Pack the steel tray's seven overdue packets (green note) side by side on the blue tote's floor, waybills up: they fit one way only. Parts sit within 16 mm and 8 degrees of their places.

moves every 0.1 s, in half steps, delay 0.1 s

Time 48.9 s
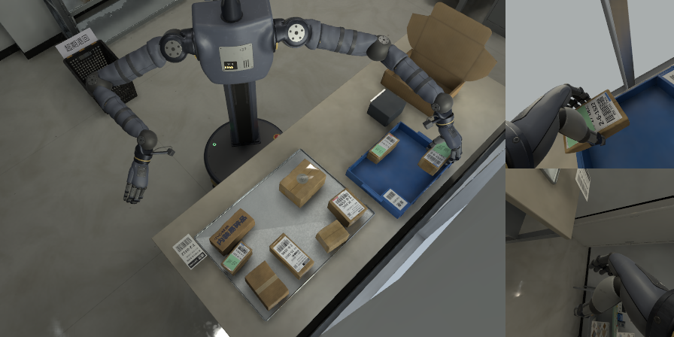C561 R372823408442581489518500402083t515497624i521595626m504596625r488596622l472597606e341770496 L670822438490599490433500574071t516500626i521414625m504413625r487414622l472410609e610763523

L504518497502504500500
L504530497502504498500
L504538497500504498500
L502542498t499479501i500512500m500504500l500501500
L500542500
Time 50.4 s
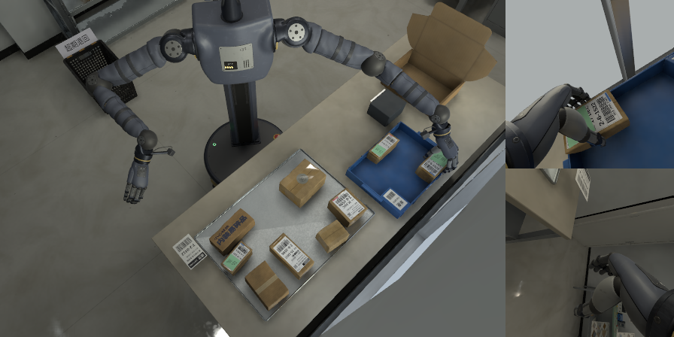C561 R372823408442581489518500402083t515497624i521595626m504596625r488596622l472597606e341770496 L672838437490599491435500576075t516502626i521412626m504412625r487413622l472413609e606773513

Li500497500m500496500r500496500
Lt500501500l500498499
hold
L500496500
L498478500l500499500
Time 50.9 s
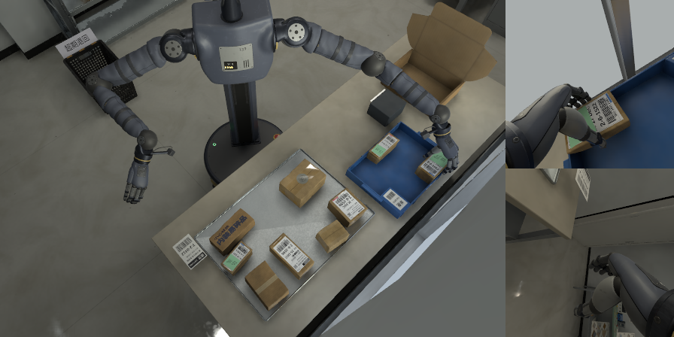C561 R372823408442581489518500402083t515497624i521595626m504596625r488596622l472597606e341770496 L672837437490599491435500576081t516504625i521409626m504408626r487409622l472409608e606773513

L494458499i500497500m500497500r500498500l500498499e515472522
L483448492500500502500t500501500i500493500m500493500r500492500l500493497
L466448482498498502500t499500499i500504500m500504500r501504500l500503501
L443464471496496503500t500492499i500504500m500505500r501503499
L424482463495494505500i500503499m500504499r500503499
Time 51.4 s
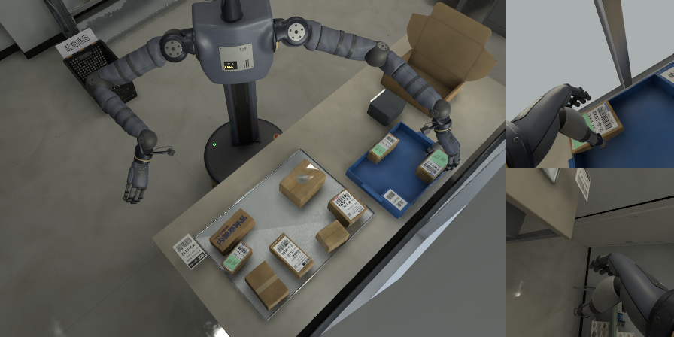C561 R372823408442581489518500402083t515497624i521595626m504596625r488596622l472597606e341770496 L667826434489599490435500576082t515504625i521408626m504407626r487408622l473408608e609766519

L413492455495494505500t500492500i500503500m500504500r500503500
L411496453493494505500t500499500m500503500
L409498451493494505500t500491501i500509500m500506500
L407498452493494505500t500499500i500501500m500501500
L407498452493494507500t500489500i500504500m500503500
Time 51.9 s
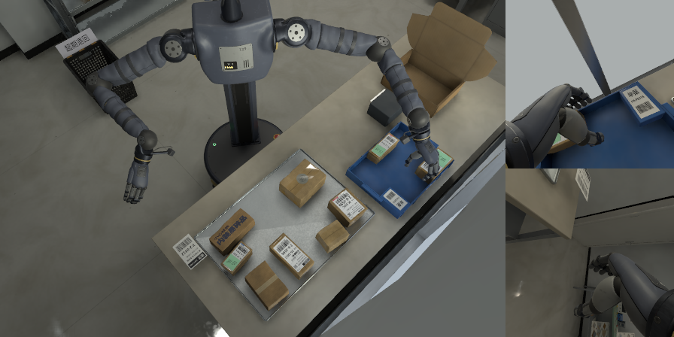C561 R372823408442581489518500402083t515497624i521595626m504596625r488596622l472597606e341770496 L641825420486598484430502572062t515492625i521416625m504414625r488412622l473412610e610764522

L407498452495494507500t500502499i500497500m500499500
L409498451495494505500m500499500
L409498451493494505500e490520469
L409498453493494505500e488520466
L409500455493494505500
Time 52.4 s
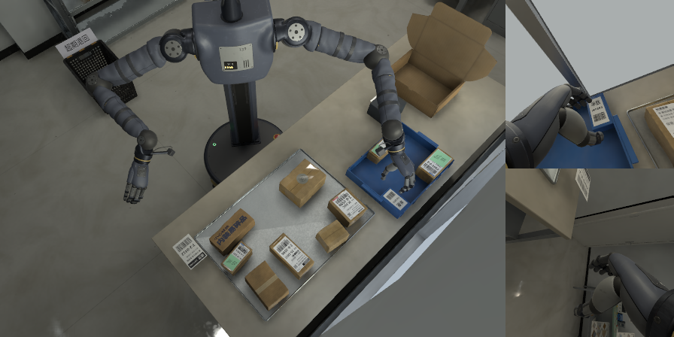C561 R372823408442581489518500402083t515497624i521595626m504596625r488596622l472597606e341770496 L618824408482596478426502568066t515493624i521413626m504413625r488412622l473412609e608768517

L407500452493494505500
L407498452495494505500
L409498453495496505500
L409500453493496505500
L407500452493494505500
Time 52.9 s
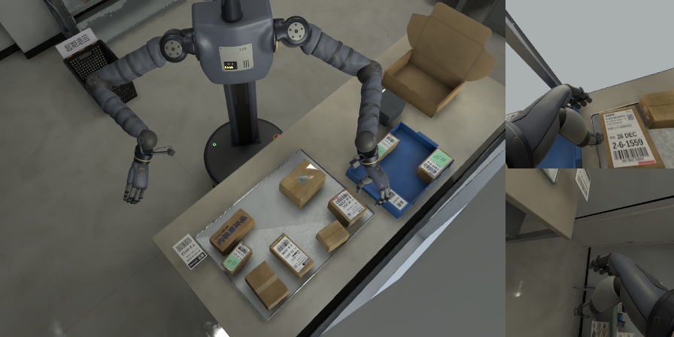C561 R372823408442581489518500402083t515497624i521595626m504596625r488596622l472597606e341770496 L593824395479594472423502564066t515494624i521413625m504413625r488412622l473412609e602777505

L407498452493494505500e461526443
L409498453493494505500e457522442
L409500453496494503500e451524442
L409500453496494503500e445524441
L407498452493494505500e442520445
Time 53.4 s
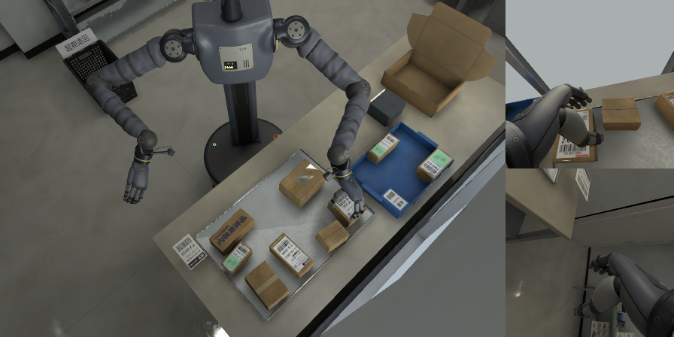C561 R372823408442581489518500402083t515497624i521595626m504596625r488596622l472597606e341770496 L568824382477591465419502559066t515494624i521413625m504413625r488412622l473412609e590785490

L409498453493494505500e438516446
L409498453493494505500e434514446
L409500455493494505500e432510447
L407500454493494505500
L407498452494494503500
